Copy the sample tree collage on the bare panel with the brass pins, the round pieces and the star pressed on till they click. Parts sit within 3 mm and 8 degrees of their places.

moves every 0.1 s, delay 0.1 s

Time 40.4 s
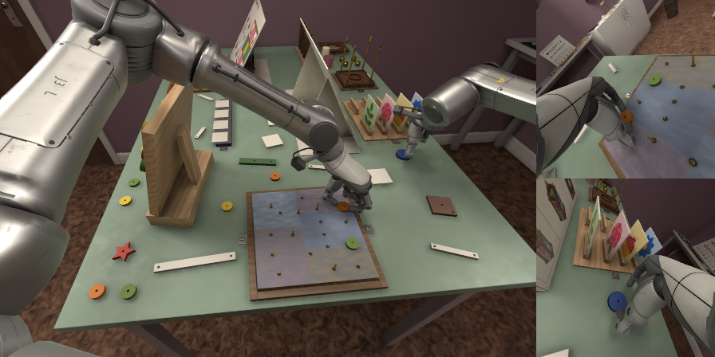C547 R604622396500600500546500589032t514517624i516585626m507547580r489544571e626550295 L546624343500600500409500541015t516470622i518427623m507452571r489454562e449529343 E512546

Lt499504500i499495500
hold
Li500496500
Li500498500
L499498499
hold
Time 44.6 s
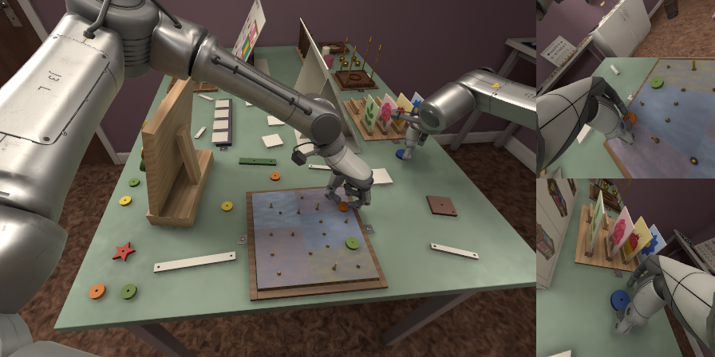C547 R604627397500600500546500589032t514517624i516585625m507547580r489544571e625553295 L546621343500600500409500541002t517463622i519437624m507453580r489456571e449527343 E512546

R498508499 L499501499t501496500i500505500
R499505499t500502498i500498498 L499502499t501496500i500505500
R499503499t501505498i501495498 L499505499t501496500i500505500
R499504499 L498508499t500496500i500504500
Ri501495500 L498512500500500501500t500496500
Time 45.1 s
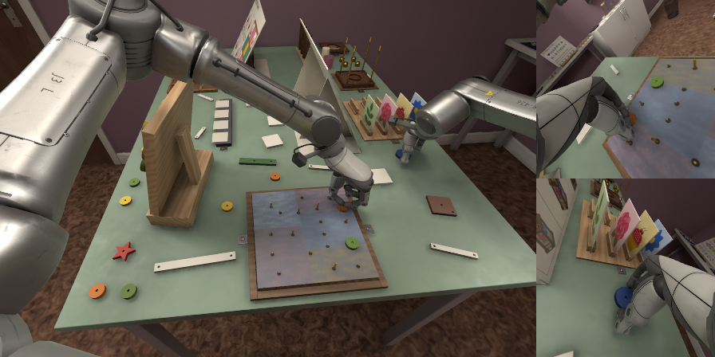C546 R604629397500600501546500589027t515520622i517581623m507547580r489544571e625554296 L546622343501600500409501541000t518458622i520443623m507453580r489456571e449528343 E512546

Rt500503500i500495500 L497516500t500499500i500500501
L496519500t500497499i500502499m500500499r500500499
Ri500495500 L496521500t500496499i500503499m500500496r500500497
Rt499499500i500499500 Lt500496500
Rt500502500i501496499m500500498r500500498 L496519499i500502502m500500497r500500497
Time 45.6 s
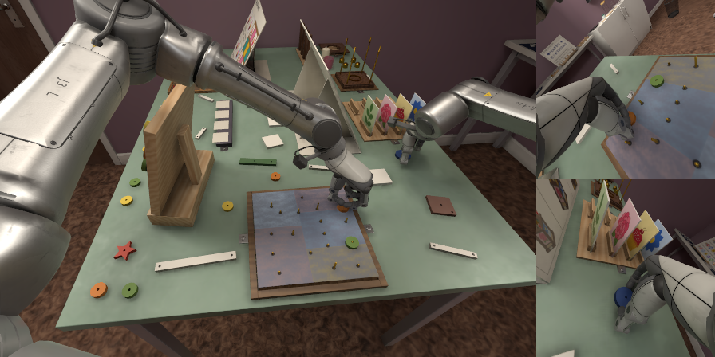C546 R604629398500600501546499589024t515521622i517577623m507547580r489544571e625555297 L547623344500600500409500541000t519457619i520444620m507453577r489456568e451530344 E512546

Rt500503500m500500496r500500497 Lm500500497r500500497
Rt500505499i501495499r500500497
R500501500t500505499m500500497r500500497 L496517499m500500497r500499497
R499493500m500500497r500500497 L496506499m500500497r500499497
R497484499 L495493500
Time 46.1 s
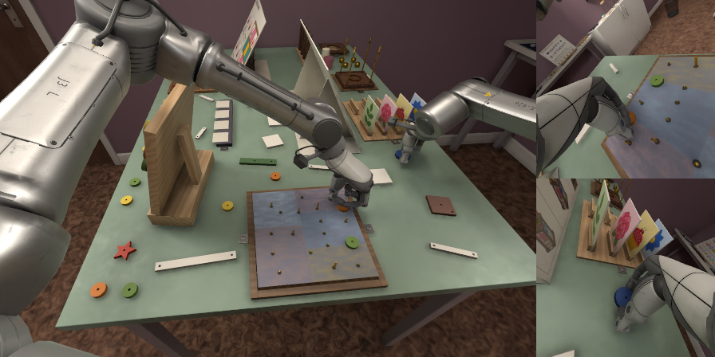C546 R604629397500600500546500589023t515522622i518576623m507547575r489544567e625554297 L547623344499600500409499541000t519457620i520444620m507452573r489455564e450529344 E512546

R491474494i500495499m500500497r500501497 L492482502500498500500t500497501m500500497r500499498e492488498
R483469487 L486473505501495499500e485477495
R472470478t500505500m500500497r500501497 L473472511501490499500t499503500i499497500m500500501r500500501e475474493
R464476473 L460477518500485500500t498513501i498486501m500502504r500501505e466474491
R458484470499499500500 L454479523500482500500t497520501i498479501m499501508r500503508
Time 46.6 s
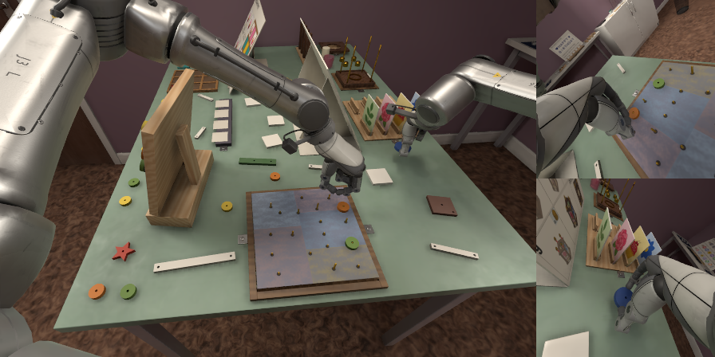C546 R593616389500600501546499589023t515522622i517576623m507547571r489545562e627545293 L536612349500600500404500528000t518460622i519439623m507453572r489455564e439517340 E512546

R457489470m500501499r500501499 L455476524500482500500t497517500i498482500m499499505r500502507
R456493469 L457473523500482500500i499490500m499499506
R455495468499499500500 L458471522500483500500e468475481
R455497467 L458470522500484501500
R455498467 L459470521500485501500
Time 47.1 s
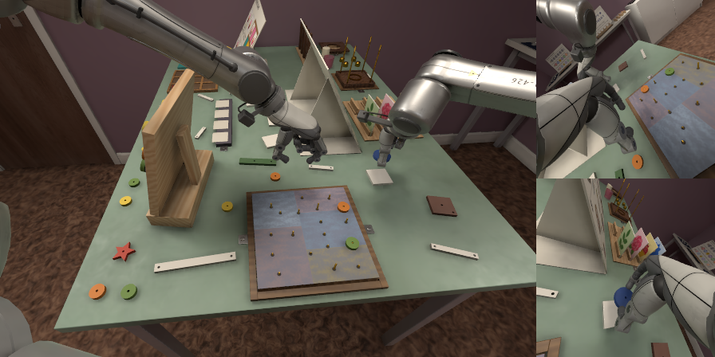C547 R571612373500600501544499590023t515522622i517576623m507548570r489546562e625541295 L514598361500600500400500497024t515477622i517421624m506453580r489457571e421502329 E512546

R455499468 L464474518500487501500
R455500468499499500500 L472480514500489501500
R456500469 L483487509500492501500e493491491
R456500468 L491493504500495500500
R456500468499499501500 L497496501501497500500
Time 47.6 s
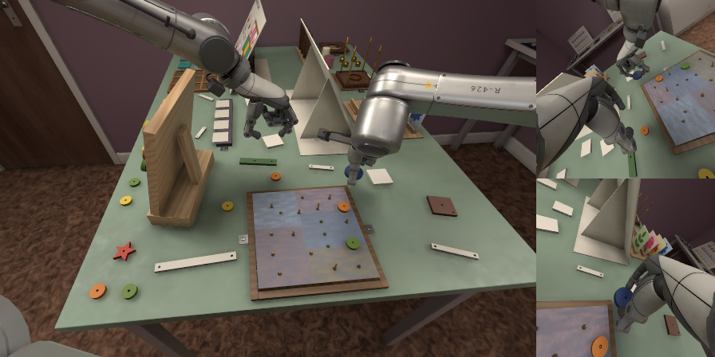C547 R549612357500600501544499590023t515522622i517576623m507548570r489546562e616540302 L501589368500600499402500479024t515477622i517421624m506453580r489457571e411496322 E512546

R456500468
R456500468499499500500
R456500468
R457500468
R457499468
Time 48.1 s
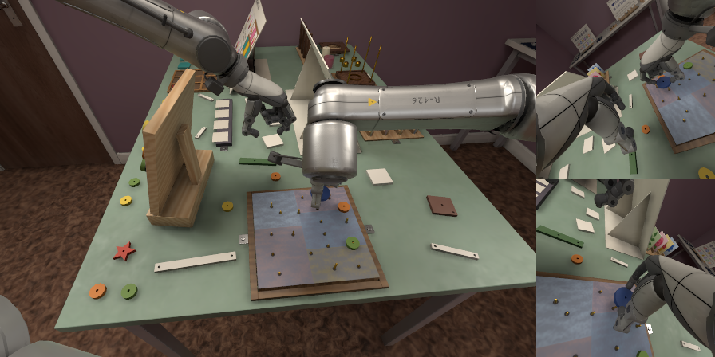C547 R526612341500600500543500590023t515522622i517576623m507548570r489546562e599541312 L501589368500600500402500478024t515477622i517421624m506453580r489457571e412495322 E512546

R457500468500499500500e453498517
R457501468e450489515
R463504472e453484511
R470506477e460489507
R480508484e473497504
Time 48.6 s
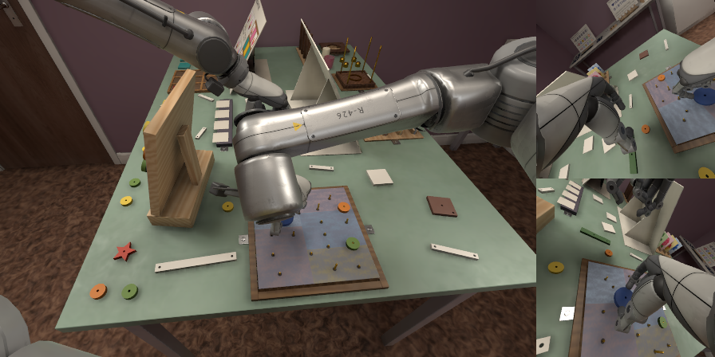C546 R506614326500600501542499591023t515522622i517576623m507548570r489546562e575537319 L501589368500600500402500478024t515477622i517421624m506453580r489457571e412495322 E512546

R489508491e488505503
R496505496
R500503498
R500502498500499500500
R500500499
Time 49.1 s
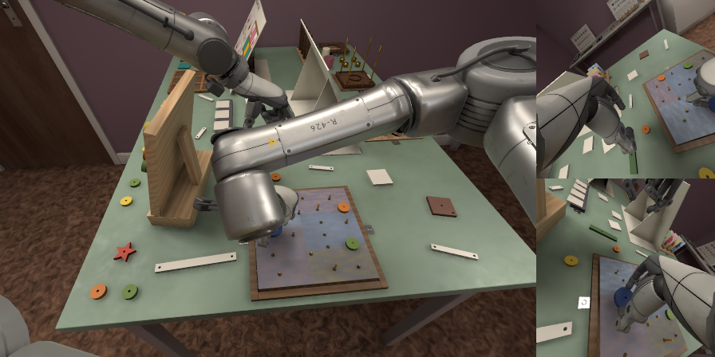C547 R503617324500600500541500591023t515522622i517576623m507548570r489546562e571539320 L501589368500600500402500478024t515477622i517421624m506453580r489457571e412495322 E512546

hold
hold
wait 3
R502500498 L502499498
hold
R502499499
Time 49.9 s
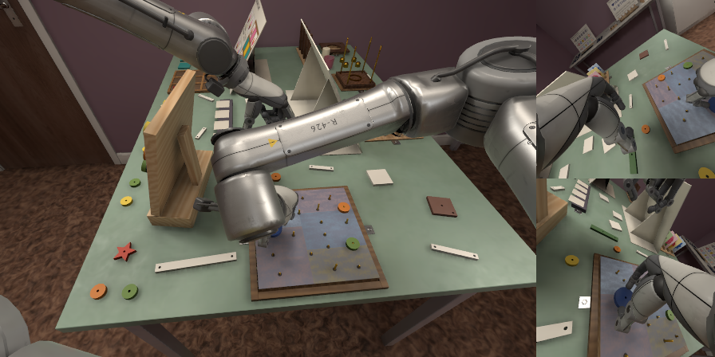C547 R503617324500600500541500591023t515522622i517576623m507548570r489546562e571539320 L501589368500600500402500478024t515477622i517421624m506453580r489457571e413495322 E512546

hold
hold
R499508500
R499515501499500501500
R500514500
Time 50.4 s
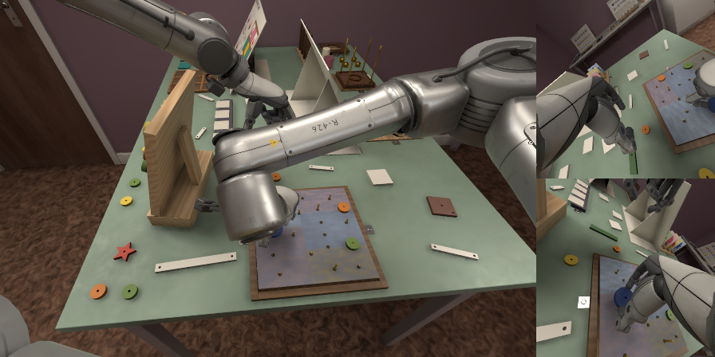C546 R503619324500600500541500591023t515522622i517576623m507548570r489546562e571541320 L501589368500600500402500478024t515477622i517421624m506453580r489457571e413495322 E512546

R501507500
R501503499
R502502499 L501499498
R502504499
R501505499t501504499i500497499
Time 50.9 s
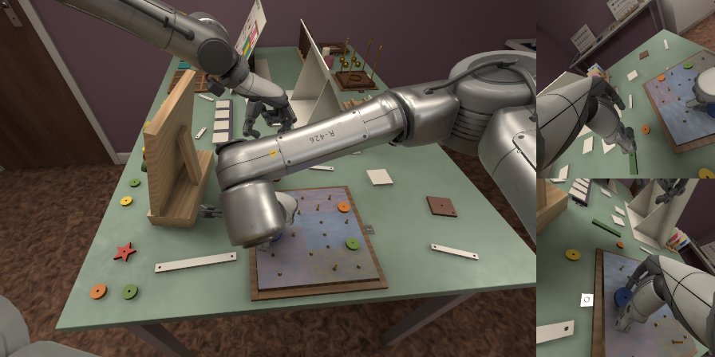C547 R503623325499600499541501591023t515522622i517575623m507548570r489546562e571543320 L501589368500600500402500478024t515477622i517421624m506453580r489457571e413495322 E512546

Rt500502500i500499500
Rt500499500i500501500
hold
Rt500499500i500501500
Rt500499500i500502500
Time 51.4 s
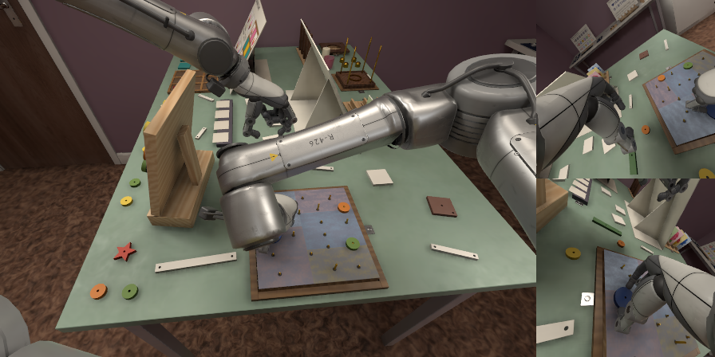C547 R503624324499600499541501591026t515520622i517577623m507548570r489546562e571543320 L501589368500600500402500478024t515477622i517421624m506453580r489457571e413495322 E512546

Rt499497501i499504500
Rt499495502i499506501m500499503r500499503
Rt499497502m500499506r500499505
Rt500499501m500500507r500498507
Rm500500506r500499506
Ri500501500m500500504r500499504
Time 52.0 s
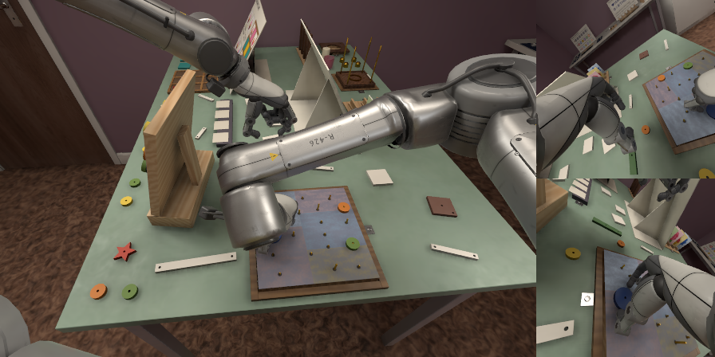C547 R503624325499600499541501591031t514517624i516583624m507547576r489544568e571543320 L501589368500600500402500478024t515477622i517421624m506453580r489457571e413495322 E512546

R500499499m500500503r500500502
R500497499r500500501
R501495499t500499500r500500501
R501492499501500500500t500501499
R501491498t500502498i500498499
